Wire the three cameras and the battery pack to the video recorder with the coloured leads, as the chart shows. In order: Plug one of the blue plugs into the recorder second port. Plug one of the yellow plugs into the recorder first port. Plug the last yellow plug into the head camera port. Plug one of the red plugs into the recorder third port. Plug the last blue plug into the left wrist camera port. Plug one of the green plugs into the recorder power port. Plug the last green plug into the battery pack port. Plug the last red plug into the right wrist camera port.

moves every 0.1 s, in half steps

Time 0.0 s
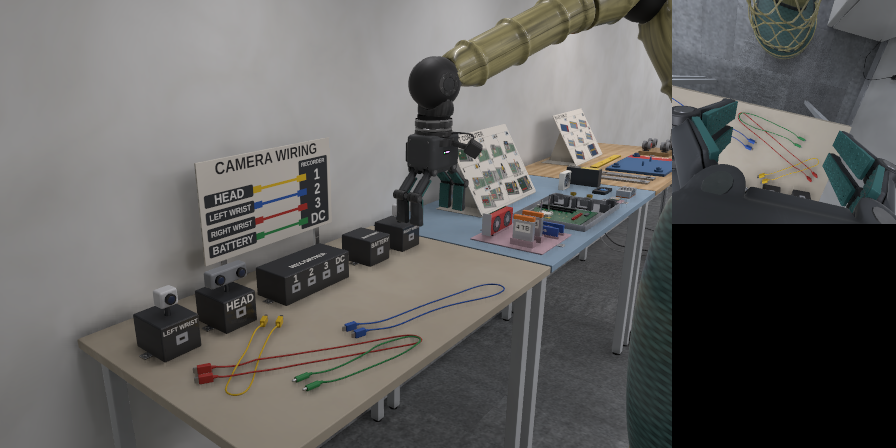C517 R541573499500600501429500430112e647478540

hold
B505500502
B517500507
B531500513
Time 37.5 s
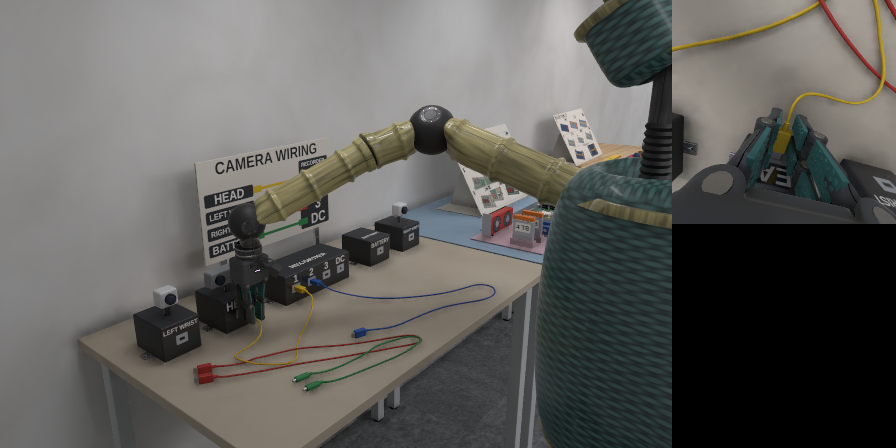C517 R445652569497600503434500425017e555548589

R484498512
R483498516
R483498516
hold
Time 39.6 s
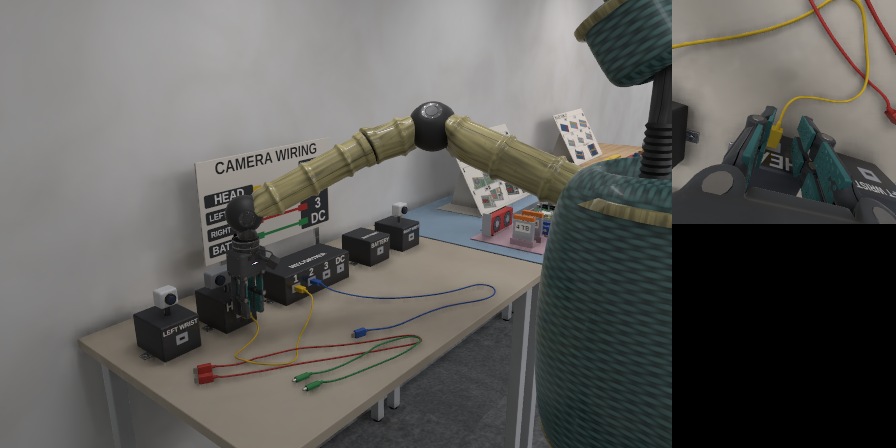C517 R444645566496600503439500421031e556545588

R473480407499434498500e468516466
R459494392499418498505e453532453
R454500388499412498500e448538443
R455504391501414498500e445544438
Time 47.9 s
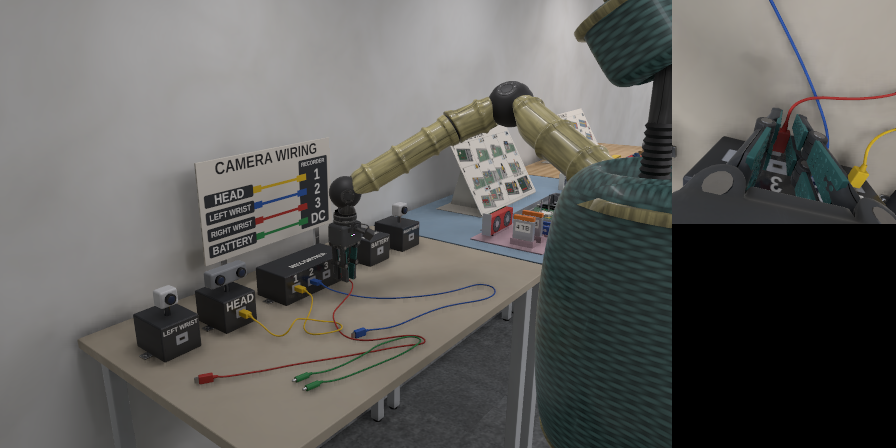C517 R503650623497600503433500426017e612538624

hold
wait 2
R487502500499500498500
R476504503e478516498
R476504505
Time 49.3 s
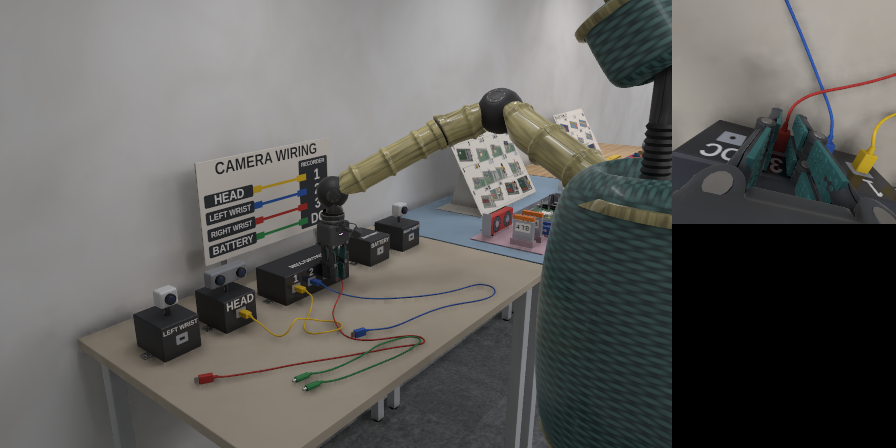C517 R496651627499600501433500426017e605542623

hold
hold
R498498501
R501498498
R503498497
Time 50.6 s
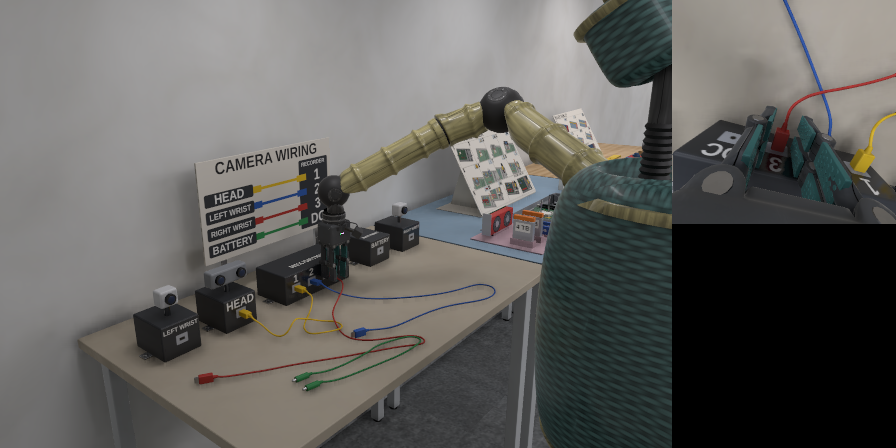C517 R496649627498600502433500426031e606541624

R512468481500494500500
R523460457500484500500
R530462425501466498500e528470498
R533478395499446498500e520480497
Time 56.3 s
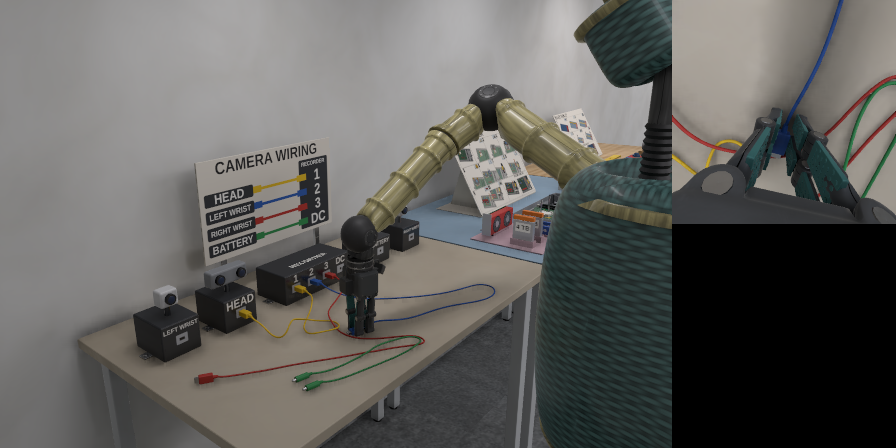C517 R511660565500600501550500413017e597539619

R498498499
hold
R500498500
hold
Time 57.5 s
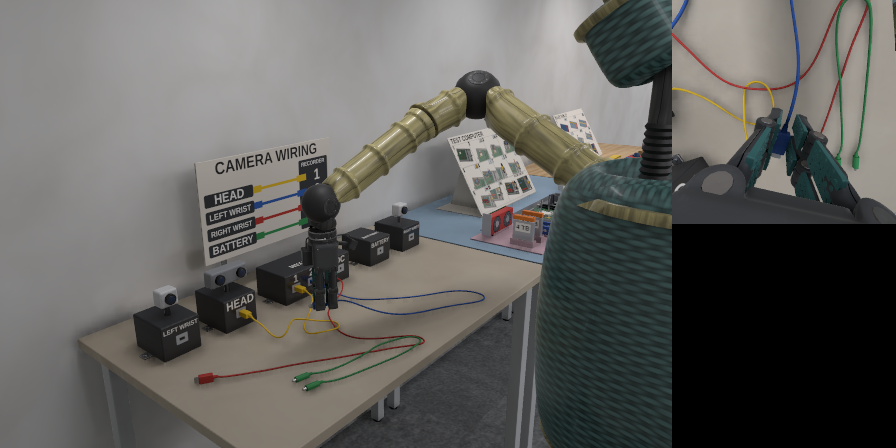C517 R488638555501600500516500401017e586530607

R385480443500552500500e410496424
R383496443499552502500e407508421
R383506443499552502500e408518417
R383514445499552502500e406528414
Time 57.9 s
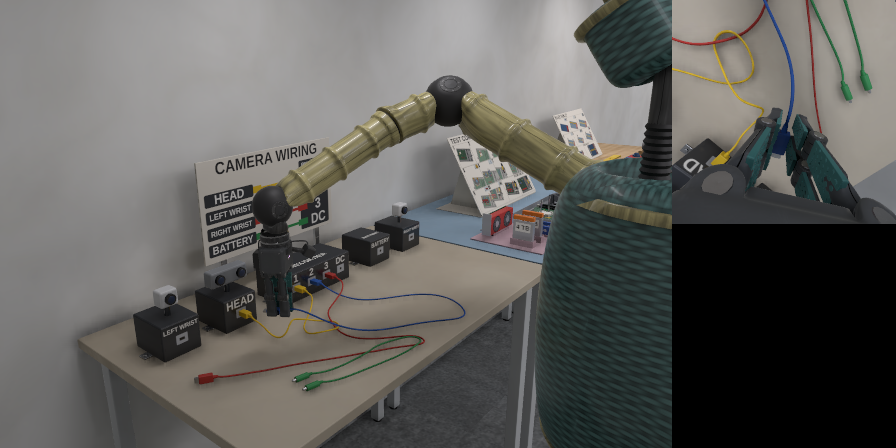C517 R462637543501600499477500403017e565532590

R382522447501552502500e409538411
R382526449501552502500e412548410
R384532454501548502500e418558409
R389536467501542502500e425570415
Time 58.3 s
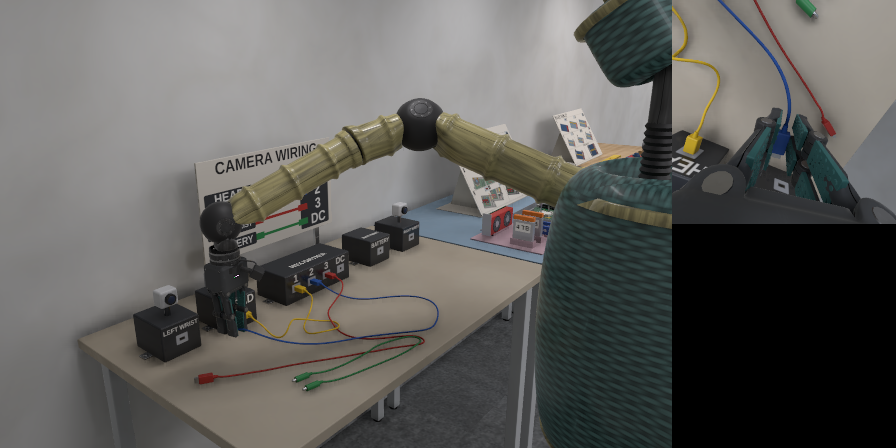C517 R437642533501600499443500418017e545542570

R399542483501536502500
R427540501501522502500
R458532515501508502500
R478520519
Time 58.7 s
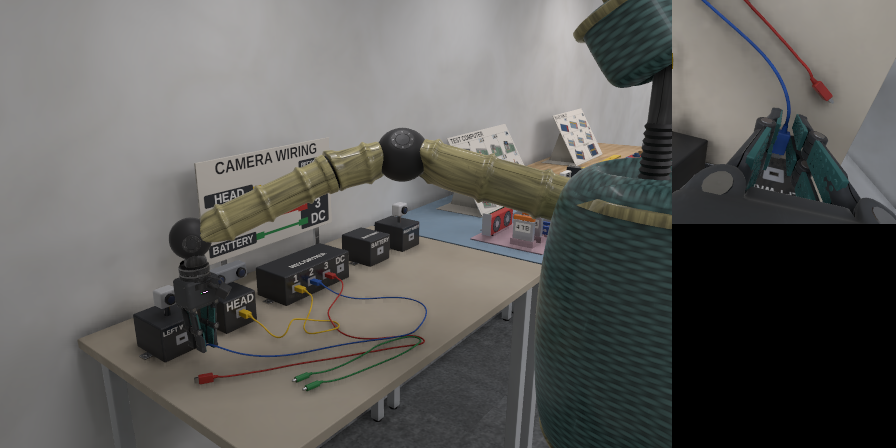C517 R423650533501600500433501426017e535556558

R489510516
R494504507
R497502503
hold
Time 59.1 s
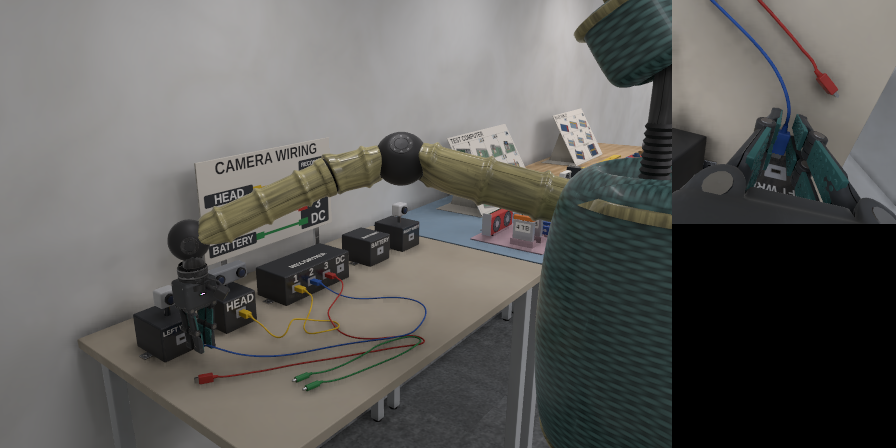C517 R422651535501600500433500426017e534558558

hold
hold
hold
hold
hold
R502500501
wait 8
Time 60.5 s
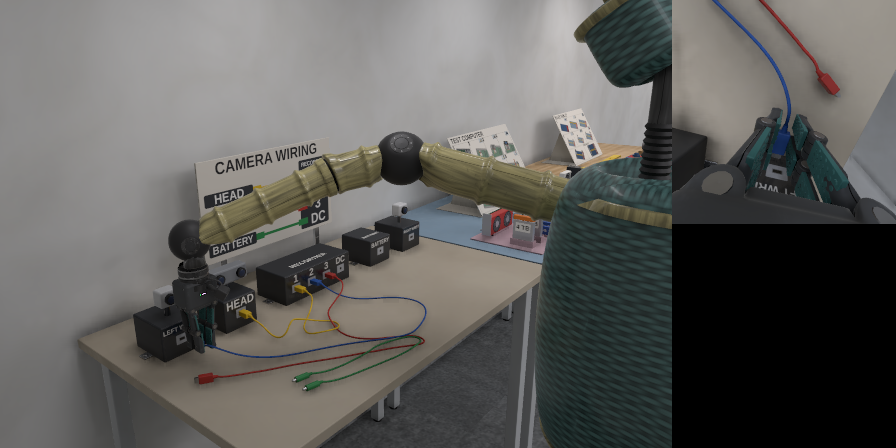C517 R422651535501600500433500426017e534558558

R487500502
R476500505498502499500
R476502505
R483502508
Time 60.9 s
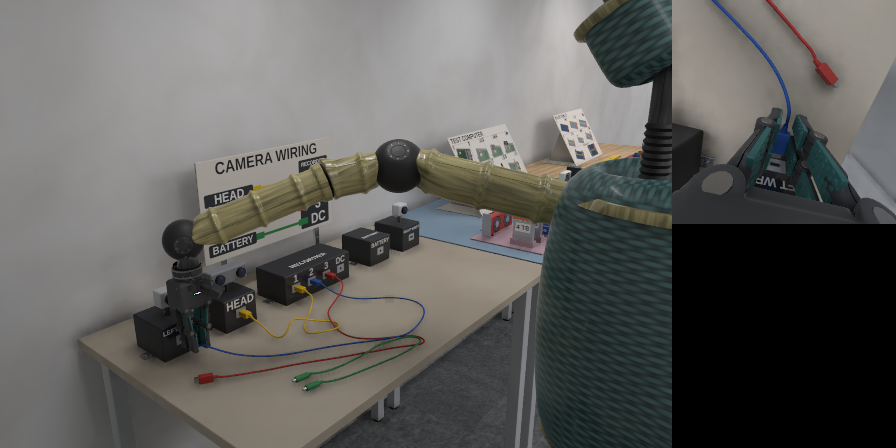C517 R418651536501600499432500427017e532562555

R487498509
R489498509
R489500509
R486500513
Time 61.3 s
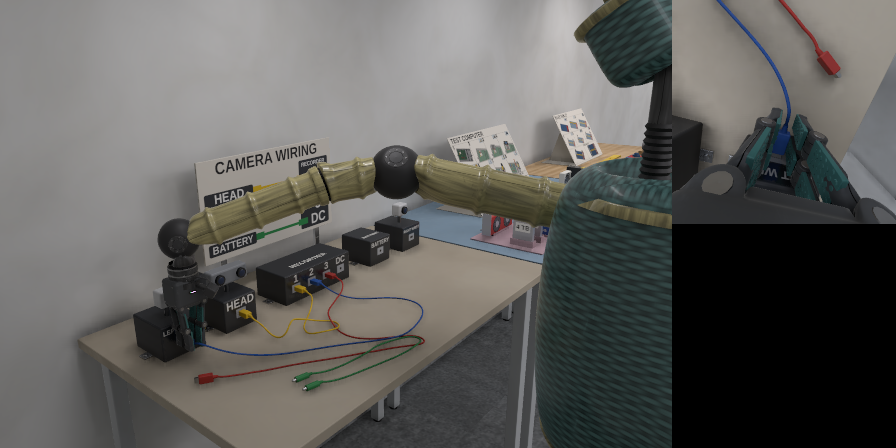C517 R416651537501600499432500427017e531565553

R485500514
R485500514
hold
hold
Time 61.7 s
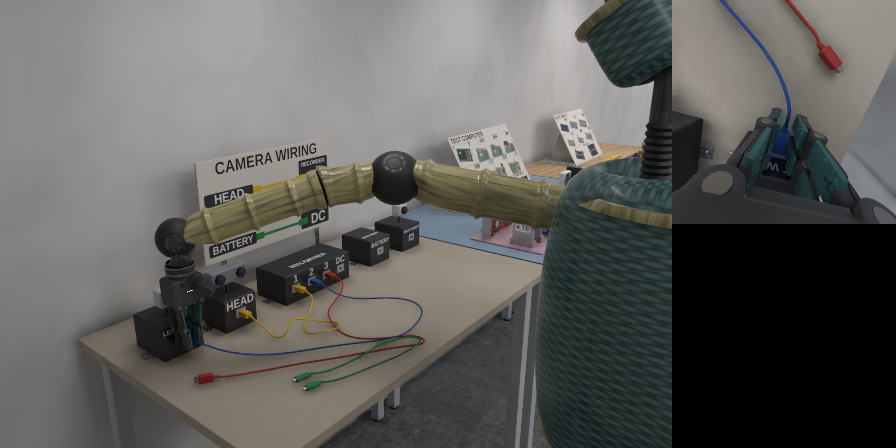C517 R415651539502600499432500426017e530568552

R497500503
R501498498
R503498497
hold
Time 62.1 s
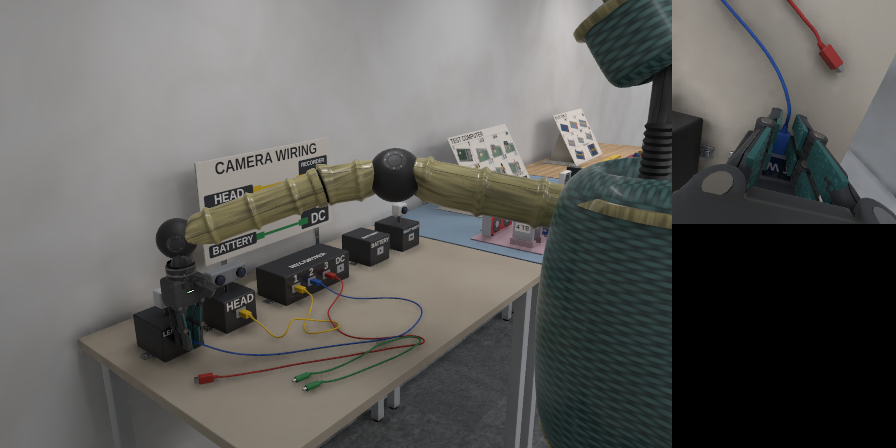C517 R415651539501600499432500426017e530566552

R502498499
hold
R502498499500500500514
hold
hold
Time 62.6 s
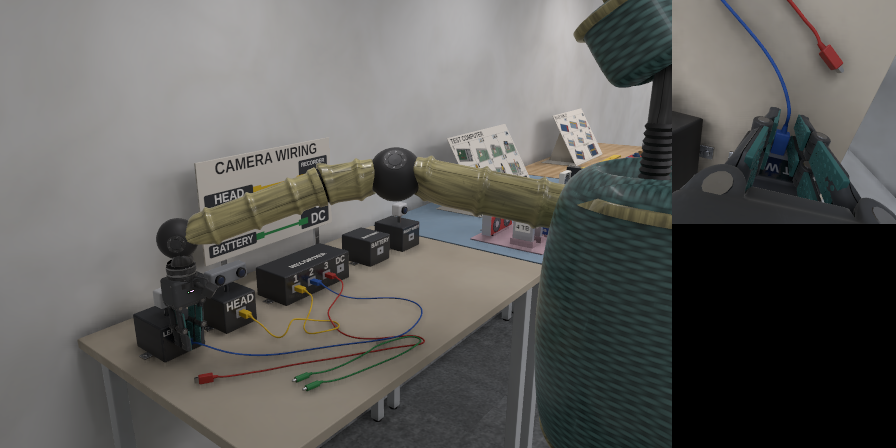C517 R415651538501600499432500426030e530566553

hold
R500498500
R503486497e502496507
R510472493500498500500
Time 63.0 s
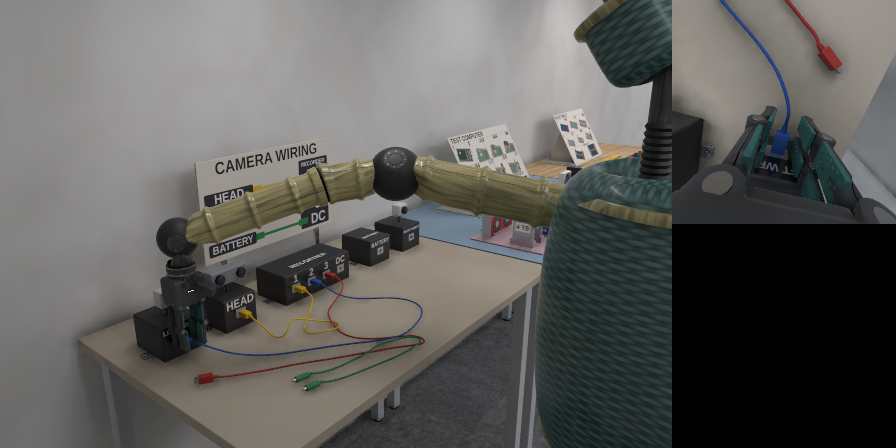C517 R415651538501600499432500426031e531565553

R532462484500488500500
R557460475500476500500
R587470467500456500500e550420563
R610482466500438500505e558424573
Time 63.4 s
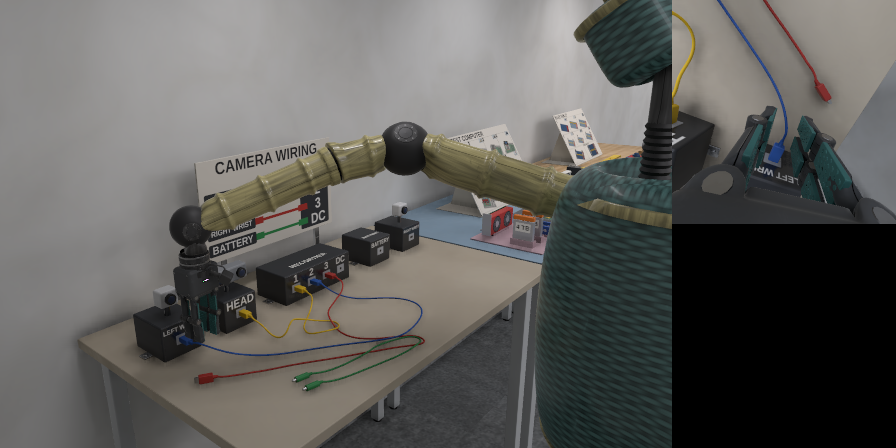C517 R424643534500600500442500418031e538551562

R625494466498426499500e563434577
R633496464498422499500e563444575
R636500463500418500500e561456570
R636500463501418498500e557466562
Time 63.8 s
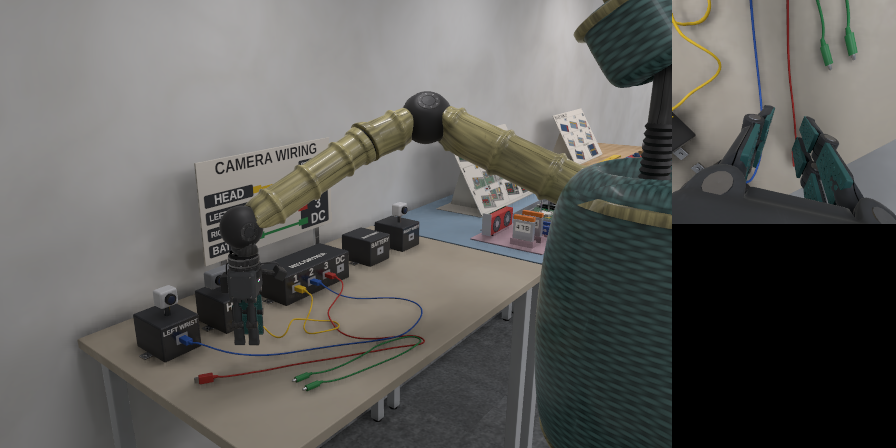C517 R454642525499600501501501400036e552538577

R632508464499422498500e550478556
R622520467499426498500e544490550
R586532477499448498500e523506534
R545540488499472498500e503518518
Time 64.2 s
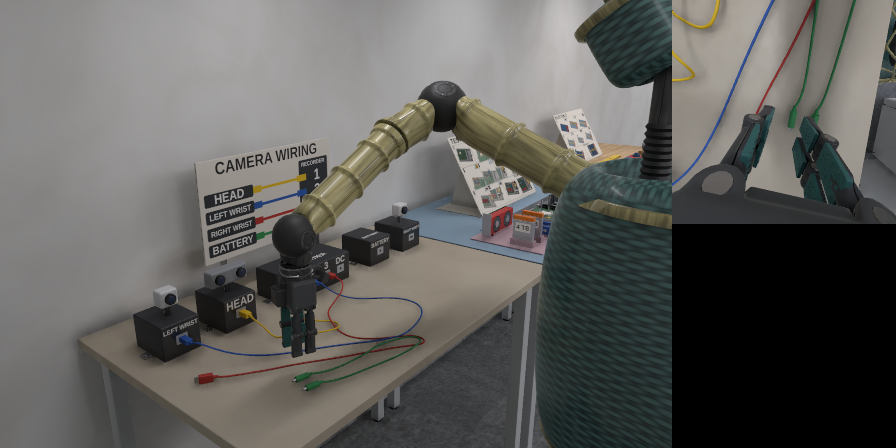C517 R478646518499600500549501413036e560535587

R514532494
R505516497
R502504499
hold
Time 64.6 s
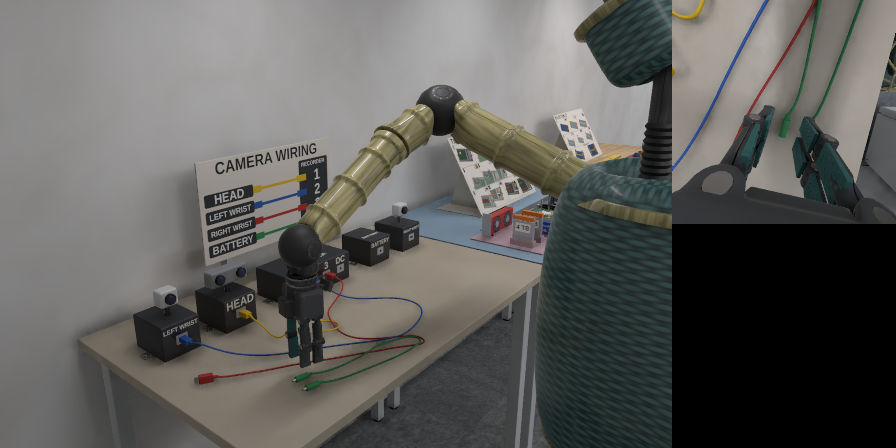C517 R480650517500600500553500415036e560537587

R500502500500498500500
R500500500
hold
R500500500500500500489
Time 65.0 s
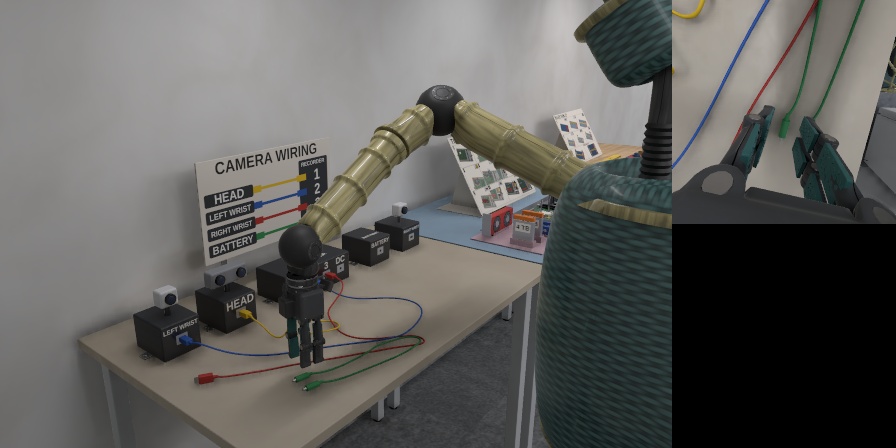C517 R480650517500600500554500416036e560537587

R501512498500496500500
R501526496500492500500
R502536499500492500500
R500538500500494500500e489526503
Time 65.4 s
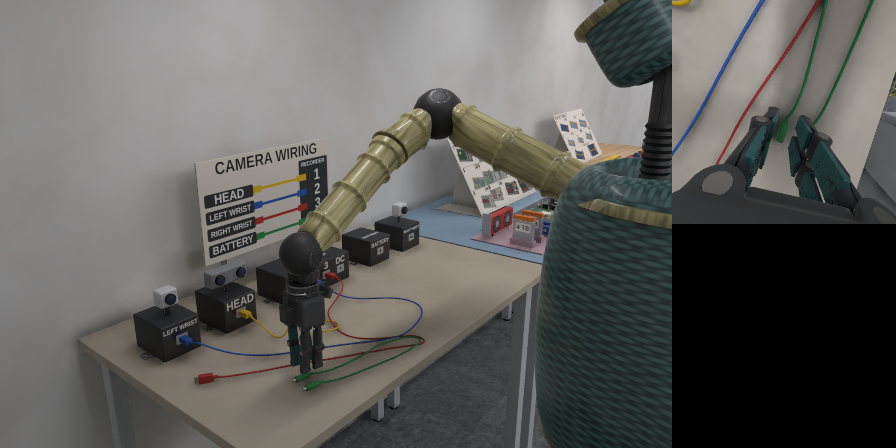C517 R480654517500600500557500418025e558539587

R500530500
R501520498
R501510498
R500504500
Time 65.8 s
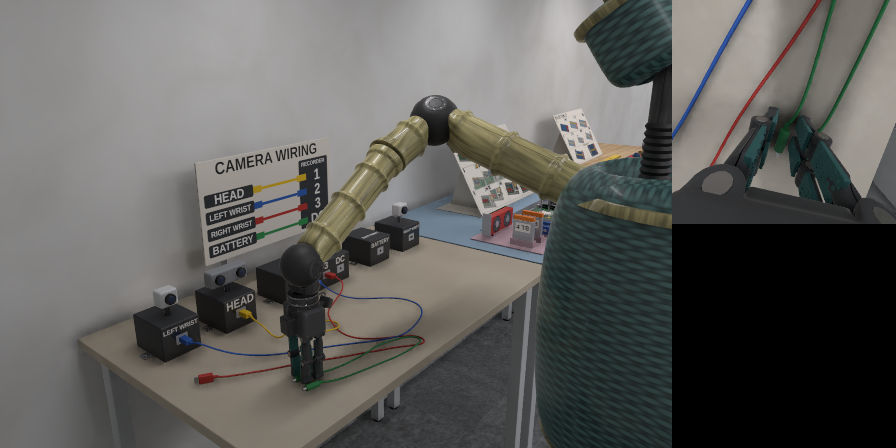C517 R481660517500600500559500419025e557542587

hold
R500500500500500500475
hold
hold
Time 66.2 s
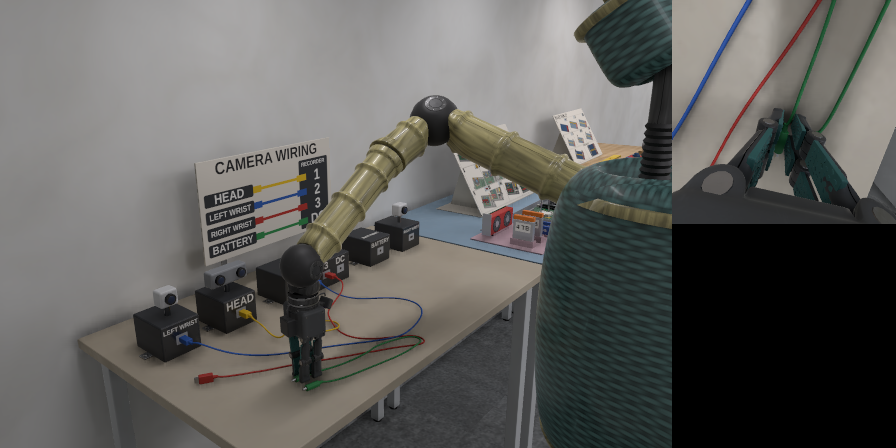C517 R480660517500600500559500419014e557542587

hold
hold
hold
R504468509500502500500
R508438523500508500500e532466518
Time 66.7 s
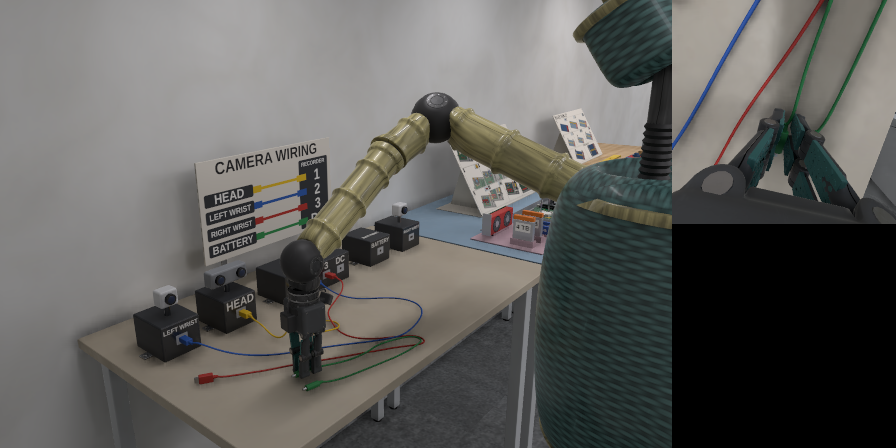C517 R481656518500600500557500418012e558541587

R518422551500518500500e554456535
R529426577500528500500e569456547
R533434599501534498500e582454555
R537444609501538498500e586460554
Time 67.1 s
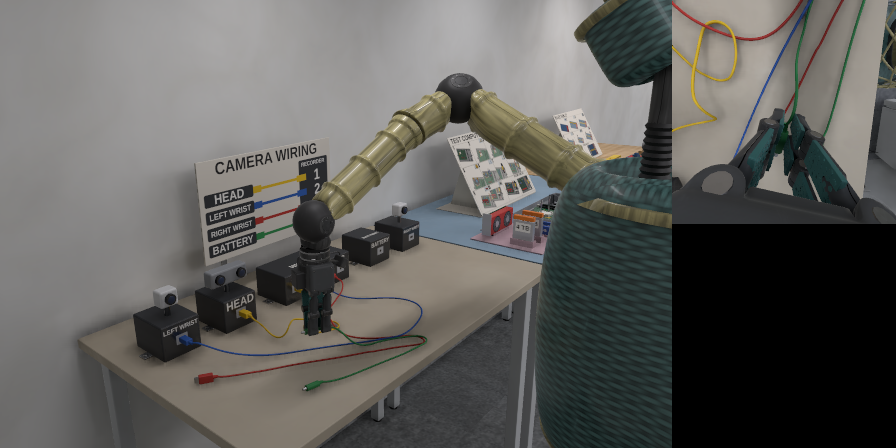C517 R487641536499600500539500408012e572531597

R540454614501540498500e589468553
R540466618501542498500e589474551
R541478623501544498500e586482548
R541488623500544500500e583488545
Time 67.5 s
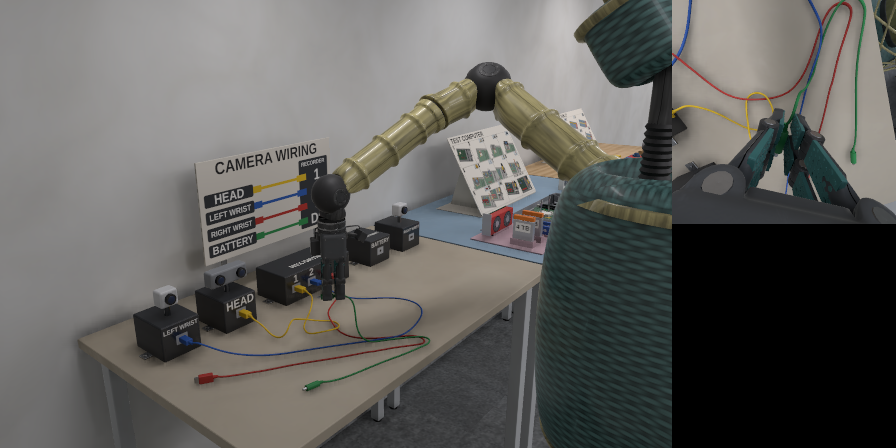C517 R496634561499600499508499400012e592525608

R542500621500542500500e577496541
R541508623502542499500e572500538
R541514623502544499500e567506536
R542518621502544501500e565508534
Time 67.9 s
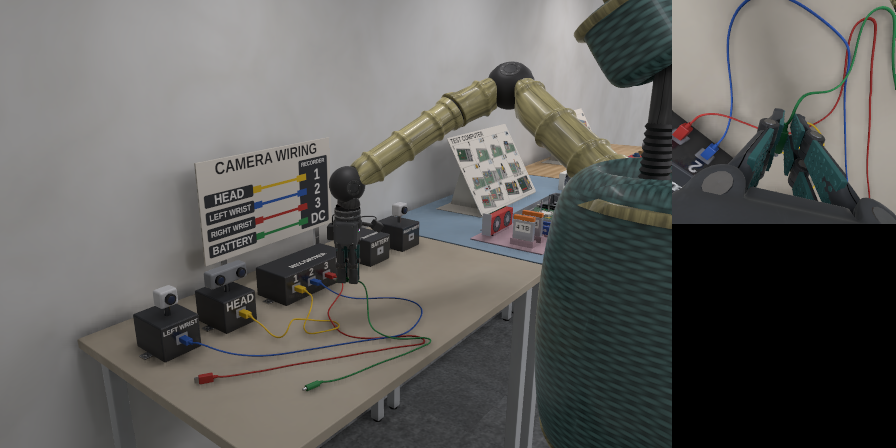C517 R506636587499600500475500403012e608526617

R542520621500542500500e562510531
R539522622501542498500e557514527
R535524623502542499500e549518525
R532528620502540499500e541520523
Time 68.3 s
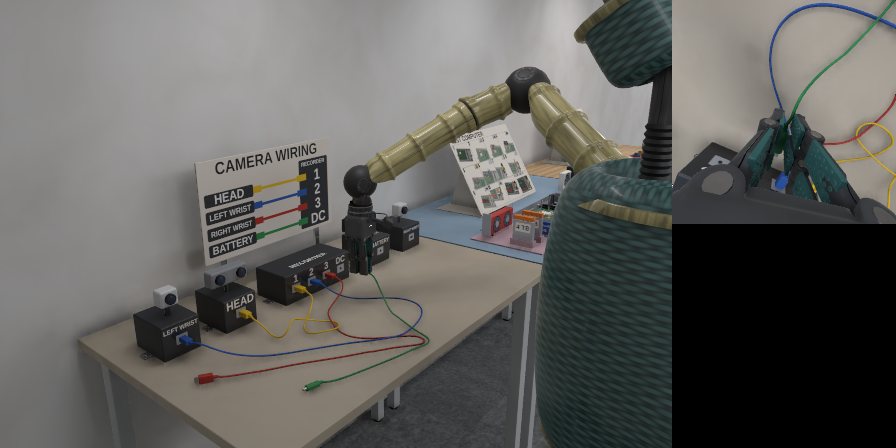C517 R515641613499600500447499415012e621529623

R519532612502536501500e523524519
R506536600502530501500e506528516
R490536570502518501500e488528511
R482530541e477524506
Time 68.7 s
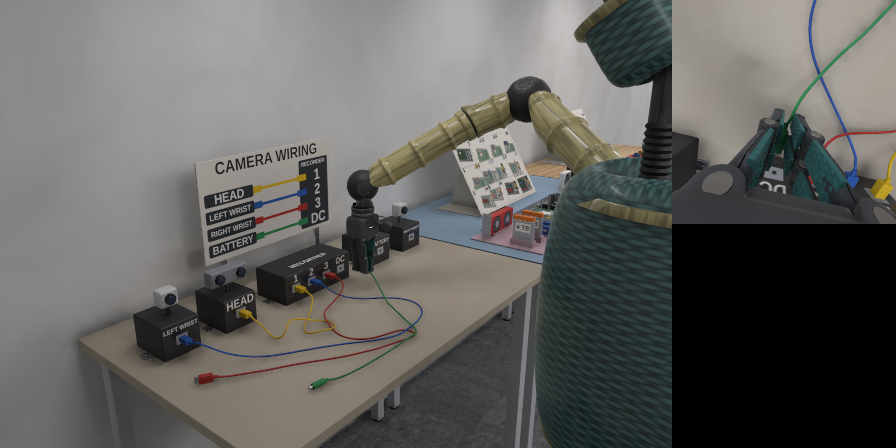C517 R516649632499600500432499426012e623536627

R482516518e479514500
R488506507502500501500e487508500
R493502504
hold
